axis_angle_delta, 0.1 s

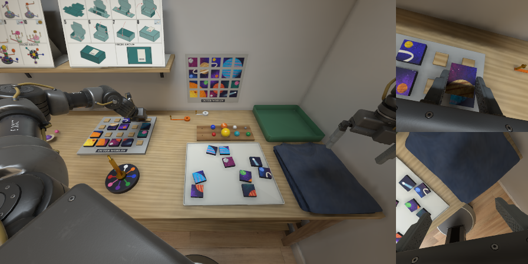R 589 -232 271, 0 0 -100, 0 -100 0, 110. L 570 662 84, 56 31 -77, 49 -87 0, 45. Base. Head 29 43. Camera 123 40 609, 64 35 -68, 48 -88 0

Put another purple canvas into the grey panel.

right position: 0.0 0.0 0.0
left position: -0.6 5.8 -0.5; rotation: 0.61 -0.74 0.28 0.2; gripper: 4.2
base: 0.0 0.0 0.0
